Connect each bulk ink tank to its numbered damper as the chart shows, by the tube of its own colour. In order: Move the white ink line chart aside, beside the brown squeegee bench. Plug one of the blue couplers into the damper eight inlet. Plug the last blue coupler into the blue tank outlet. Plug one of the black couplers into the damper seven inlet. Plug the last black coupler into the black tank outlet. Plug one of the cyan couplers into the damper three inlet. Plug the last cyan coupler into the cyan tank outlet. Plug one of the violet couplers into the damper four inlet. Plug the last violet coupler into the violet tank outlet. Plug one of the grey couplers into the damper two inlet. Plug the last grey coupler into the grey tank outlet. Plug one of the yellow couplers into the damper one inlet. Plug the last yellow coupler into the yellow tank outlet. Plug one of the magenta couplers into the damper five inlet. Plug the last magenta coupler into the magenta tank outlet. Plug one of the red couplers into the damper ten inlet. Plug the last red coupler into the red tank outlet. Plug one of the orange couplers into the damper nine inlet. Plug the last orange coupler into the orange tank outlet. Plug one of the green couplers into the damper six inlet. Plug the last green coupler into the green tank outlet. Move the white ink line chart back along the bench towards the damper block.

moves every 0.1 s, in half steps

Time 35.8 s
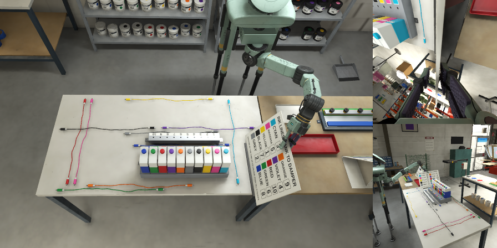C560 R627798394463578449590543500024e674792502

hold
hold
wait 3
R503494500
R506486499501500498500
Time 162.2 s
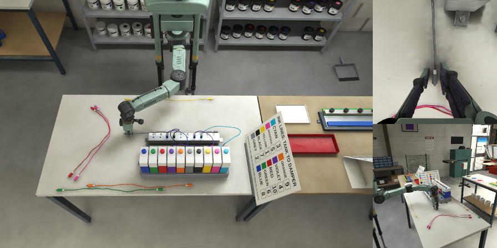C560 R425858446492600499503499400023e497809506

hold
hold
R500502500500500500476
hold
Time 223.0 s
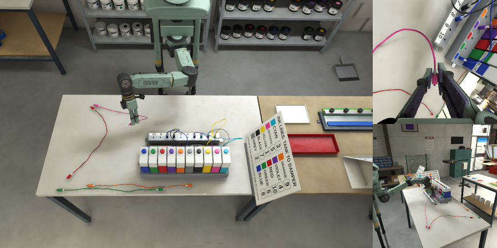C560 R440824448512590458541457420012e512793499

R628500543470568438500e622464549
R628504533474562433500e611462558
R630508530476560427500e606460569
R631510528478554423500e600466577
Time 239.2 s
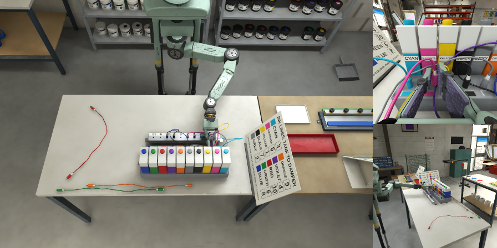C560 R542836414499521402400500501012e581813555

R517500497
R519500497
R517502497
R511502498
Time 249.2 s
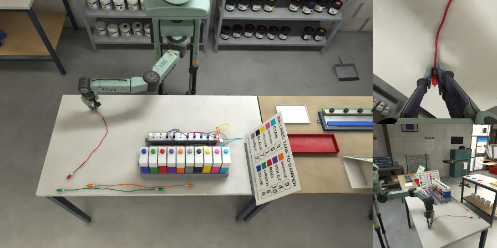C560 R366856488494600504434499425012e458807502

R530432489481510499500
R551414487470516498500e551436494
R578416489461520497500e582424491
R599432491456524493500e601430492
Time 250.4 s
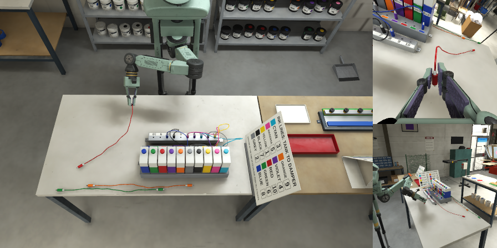C560 R432826476497560420405474483012e519783505

R601504419452512474500e597526526
R591510408452510474500e589538523
R583516402452510474500e576538524
R577520400452508474500e567546520
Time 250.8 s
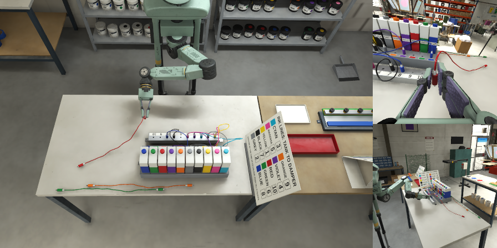C560 R452829456499529404401490498012e539790510

R562530404461504480500e549554510
R547544411470502484500e530548502
R529544435482502490500
R511534459
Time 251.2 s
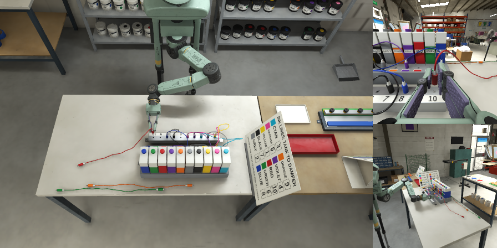C560 R461837440499510401400500501012e546800512

R502518480
hold
hold
hold
R500512500
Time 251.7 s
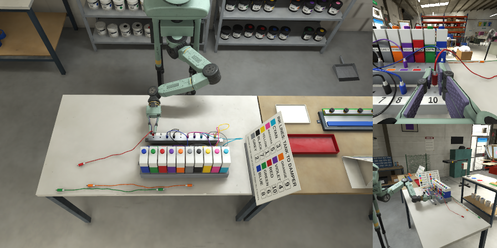C560 R461838439499511401400500501012e545801511

R500522500
R500524500
R498518499
R498516499
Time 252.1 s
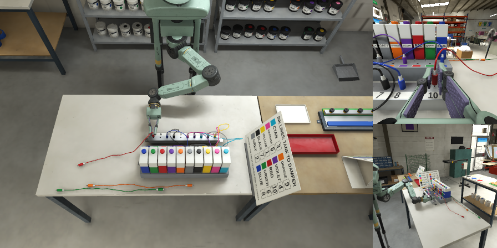C560 R461843438499510401400500501012e545804510

R500518500
R502524501503498500500
R502534501506498499500
R500542500511500498500
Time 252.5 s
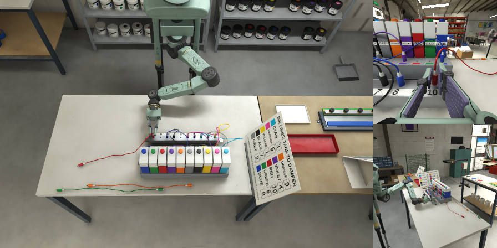C560 R461845439500509400400500500012e544806509

R501552498516500499500
R501546498
R501544498
R502528501511500498500
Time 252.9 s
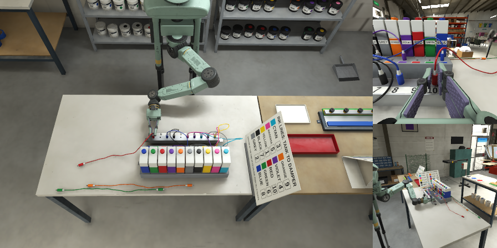C560 R460846439500509400400499500012e544807509

R502512501507500497500
R502502501506500499500
R500496503503500500500
R500494503
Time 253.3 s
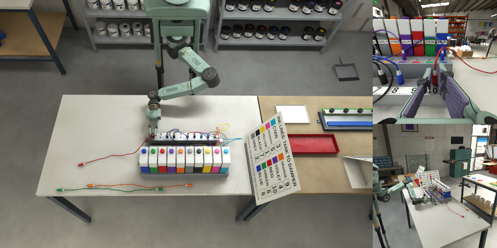C560 R460846438500510401400500500012e544807509

hold
hold
R500498500
hold
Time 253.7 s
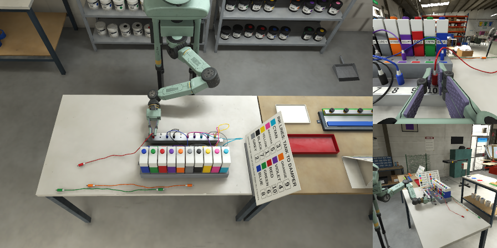C560 R460846438500511401400500500012e544806509

hold
hold
R500500500
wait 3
R500500500500500500512
hold
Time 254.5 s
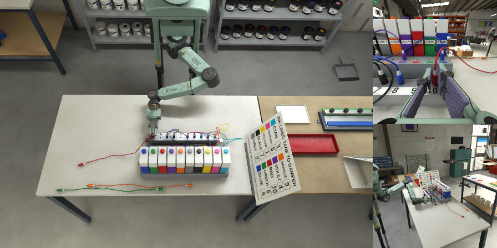C560 R460846438500510401400500500013e544806509

hold
hold
R500500503
R502496518502500504500
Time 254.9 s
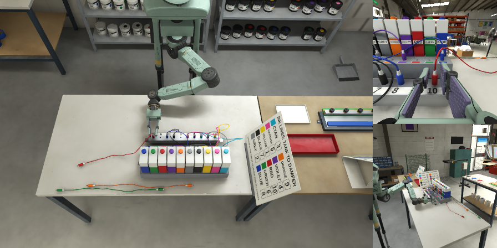C560 R460846439500510401400500500024e544806509

R501490537508500510500
R499488550520496527500
R495488555533492543500
R493488551545484558500
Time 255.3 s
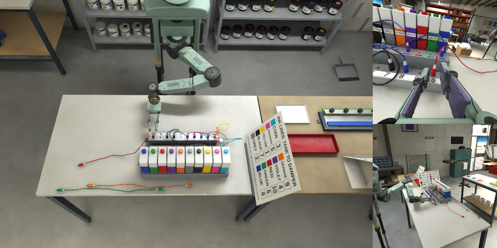C560 R460843448499525403402481496024e549809512

R491484545552476568500
R485480539557468572500
R481478531558460567500e468544473
R472478522560452564500
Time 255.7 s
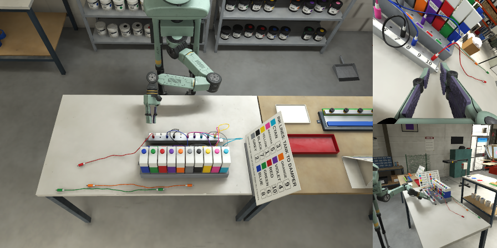C560 R458839457498561421427445460024e547820510

R466482510559448558500e453456472
R463490496559442551500e462418481
R464492485559436544500e451424480
R463500476561432538500e438458474
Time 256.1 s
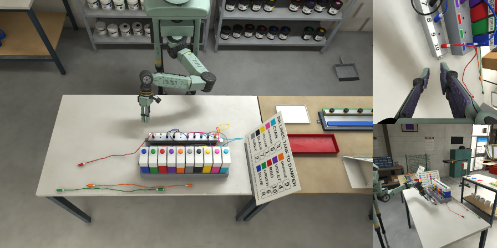C560 R450836457495588453477454414024e537810504

R463504472560432530500e437470475
R465506470556436522500e433472477
R466504469546444515500e428484477
R472504473529462508500
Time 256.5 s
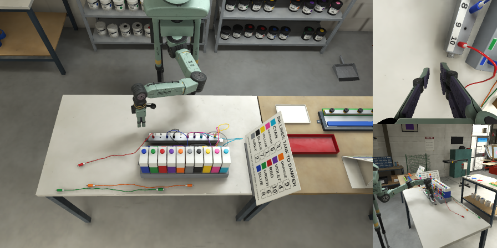C560 R442837451493599490526492404024e522804499

R480504479518480503500
R492502490507492500500
R498500496500498500500
hold
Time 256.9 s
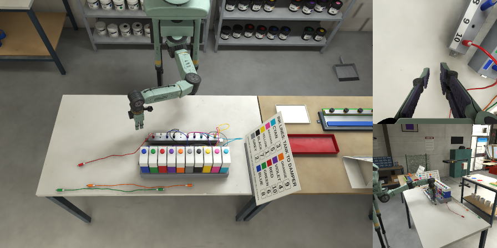C560 R440838448492600498536501407024e516805497

hold
hold
B502497500
B505492500
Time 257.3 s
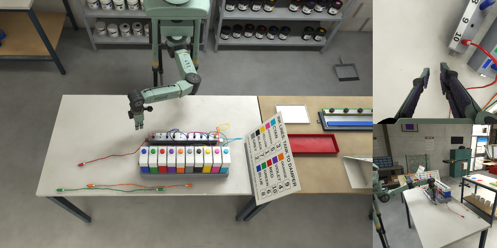C560 R439838447492600497536500407024e516805497

B508487500
B511482500
B514477500
B518473500
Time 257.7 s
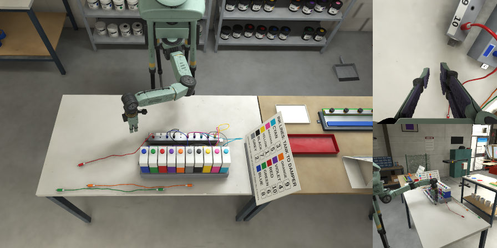C560 R431838442492600497536500407024e509805492

B520470500
R500502500 B522466500
B524463500
B525460500
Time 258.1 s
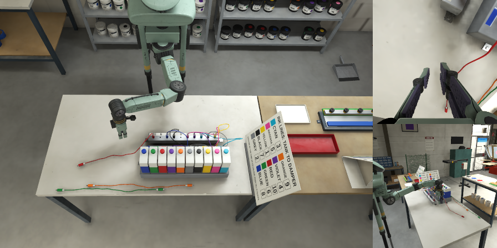C560 R416838432492600497536500407024e495805483

B526458500
B527457501
B527458500
B528457500
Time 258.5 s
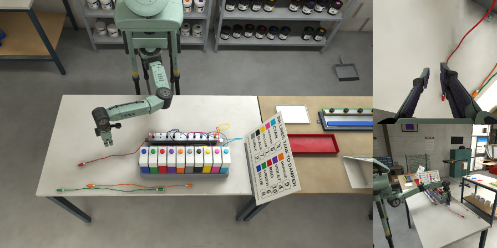C560 R398838420492600497536500407024e476805471

B527458500
B526459500
B525461500
B523464500
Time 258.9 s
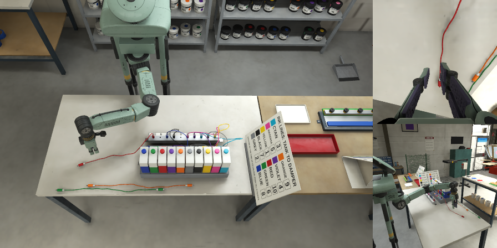C560 R380838408492600497536500407024e459805459

B521468500
B519471500
B516475501
B513479500
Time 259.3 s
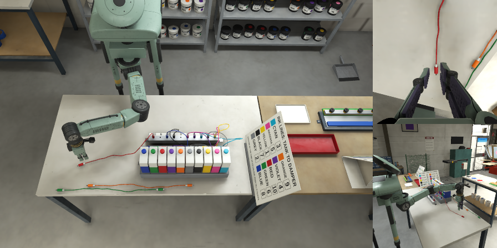C560 R368838400492600497536500407024e446805450

B510484500
B507489500
B504494500
hold
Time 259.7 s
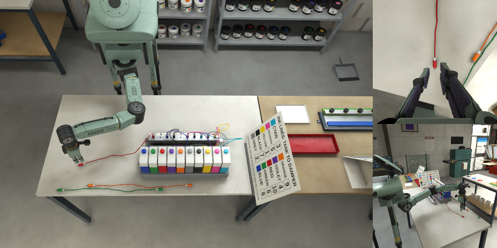C560 R364838397492600497536500407024e441805447

hold
hold
hold
hold
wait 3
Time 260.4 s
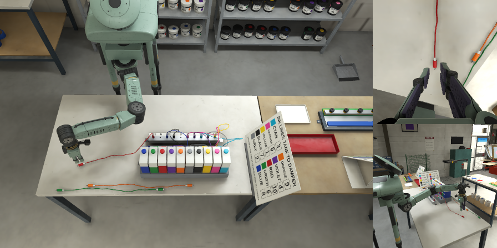C560 R364838398492600497536500407024e441805447

R502520501
R502544501
R502564501500498500500
R503572502
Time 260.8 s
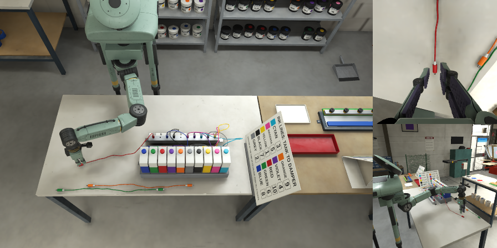C560 R364848398492600497536500407024e442810446

R503564502e516530501
R502548501
R500530500
R500518500
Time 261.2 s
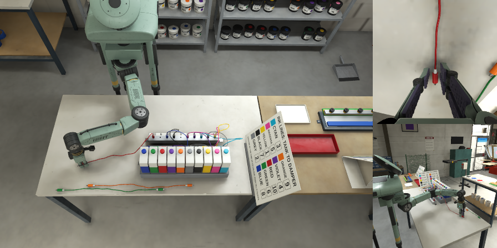C560 R365857398492600497537500407024e445815447

hold
hold
hold
Re507474505
Re509444509
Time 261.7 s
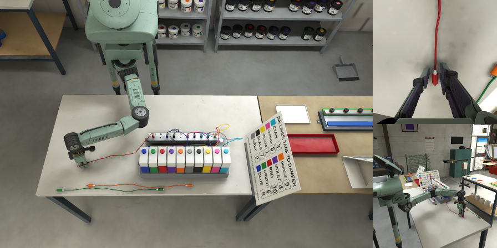C560 R365858398492600497536500407024e445814447

Re505432511
Re499432512
R498500499e494434513
Re492436514
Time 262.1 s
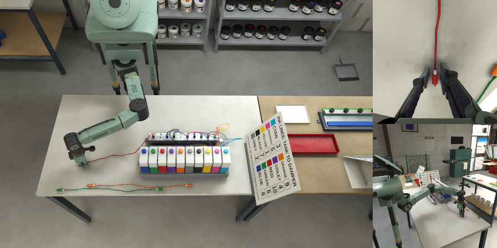C560 R365858398492600497537500407024e445799449

Re491448513
hold
hold
hold
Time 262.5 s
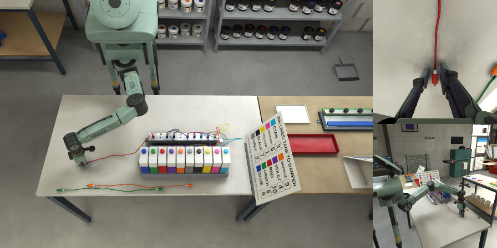C560 R365858398492600497536500407024e444793451

R500500500500500500476
hold
hold
hold
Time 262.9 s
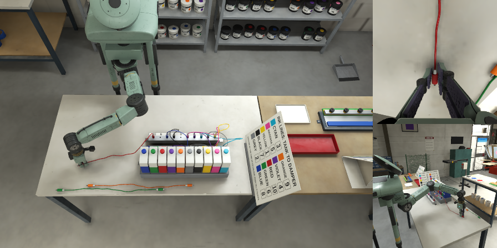C560 R365858398492600497536500407013e444793451

hold
hold
hold
hold
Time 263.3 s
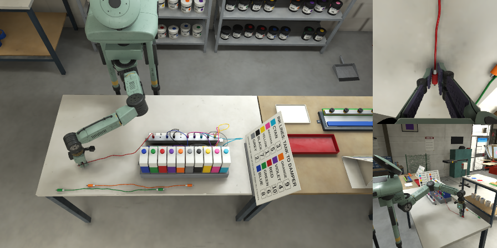C560 R365858398492600497536500407012e444793451

R500494500
R500480500
R500456500e503498502
R500428500e499494502
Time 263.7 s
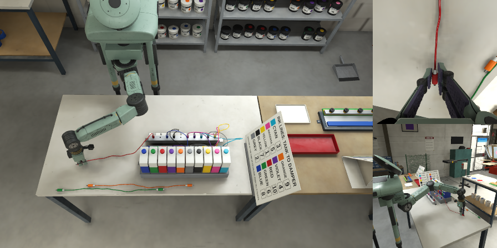C560 R365851398492600497536500407012e444792451

R500408500e493494500
R500398500
R500412500
R500434500
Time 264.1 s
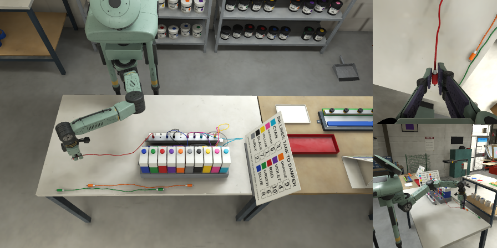C560 R365831398492600497537500407012e442788452

R500460500
R500484500
hold
hold
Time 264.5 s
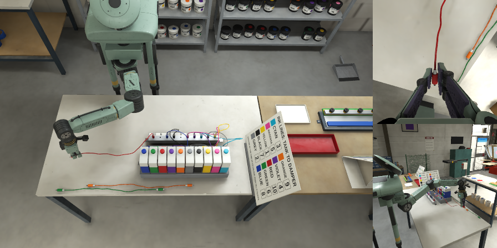C560 R365828398492600497536500407012e441786452

hold
hold
B495495500
B486486500
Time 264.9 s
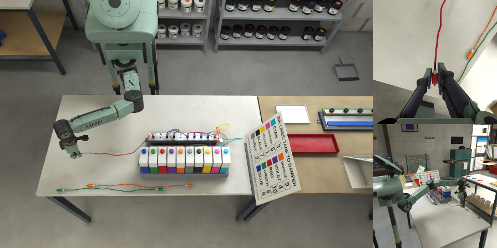C560 R364828399492600497537500407012e440786453

B478478500
B476475499
B480479499
B489489500
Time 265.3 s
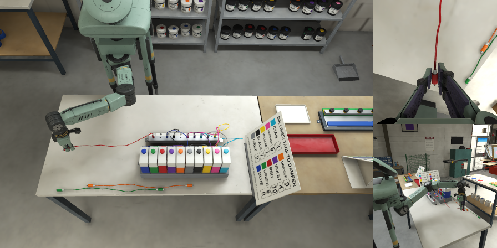C560 R353828409492600497536500407012e430786462

hold
hold
hold
hold
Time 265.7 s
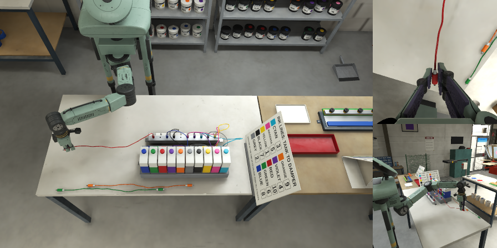C560 R354828408492600497536500407012e430786463

R499500502
hold
hold
hold
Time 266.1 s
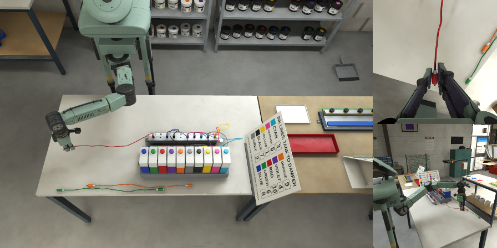C560 R354828408492600497536500407012e430786463

hold
hold
R511498512498502499500
R525496530496506499500
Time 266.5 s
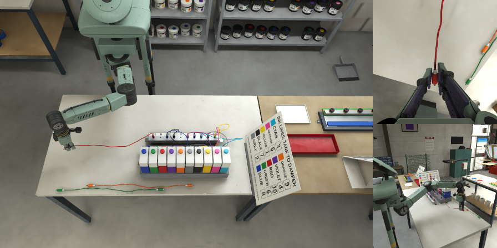C560 R355828410493600496535499406012e431786463

R547494552488516499500e575500526
R564490569482524497500e598512534
R576488583475534494500
R579488587470540491500
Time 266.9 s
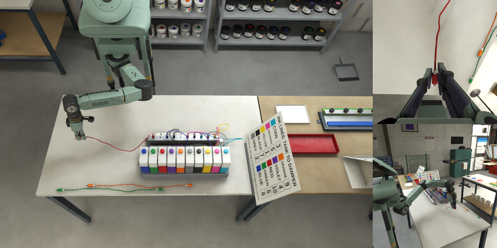C560 R369826426493598480515482403012e451787471

R583488587468544487500
R585488584468544483500e600504584
R595490576468544480500e600516594
R598490562470540479500e593532597
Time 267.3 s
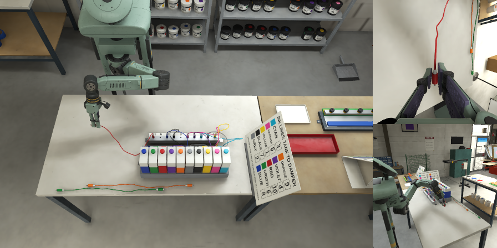C560 R388823443494591458481458411012e473789489

R610488545467540477500e593536619
R616488530467540474500e587554627
R617490514468538473500e575580623
R623492503467534470500e563598627
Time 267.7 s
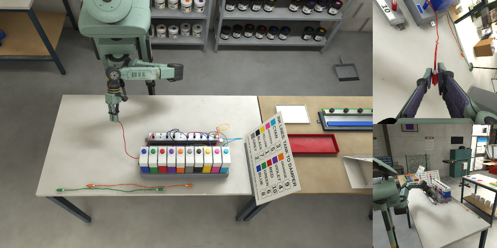C560 R413821448495579438449445434012e492802516

R624490497469532468500e544604626
R626488495468532465500e528614624
R624490494468530463500e510618619
R619490493466528462500e490616608
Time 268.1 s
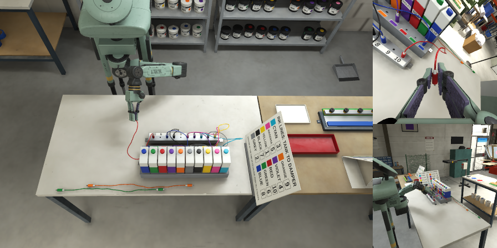C560 R440818447497563422423449462012e499826542

R621492484465526459500e478616594
R617498472467524460500e471608570
R604504453468520458500e469592537
R591510432468518455500e471582509
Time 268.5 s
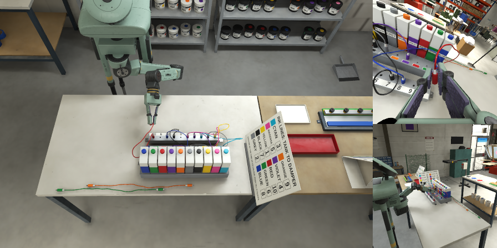C560 R464818440498542409406469487012e493849558

R574520412468516455500e475570487
R555532404471514458500e476564471
R538544404474510464500e479552468
R524552414481506475500e492520480
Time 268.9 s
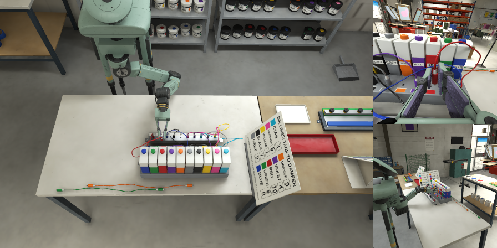C560 R475826420499524403400495500012e488862553

R511546439490502486500e505492496
R502534465496500492500e510480502
R499518484e508486503
hold
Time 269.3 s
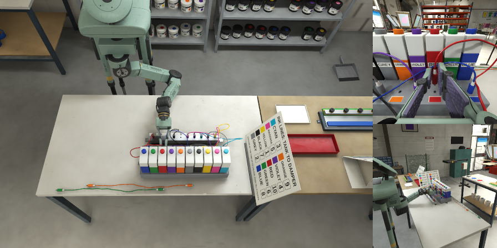C560 R477832413500521402400501500012e489861553

hold
hold
R498512499e503492510
R500526500e505484518
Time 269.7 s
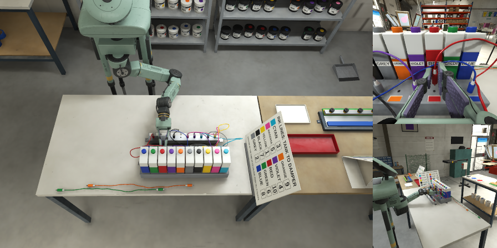C560 R476834413500521402400501500012e490860554

R502526501e505484521
R502520501e504488515
R499516502e503488510
R499516502e502490511
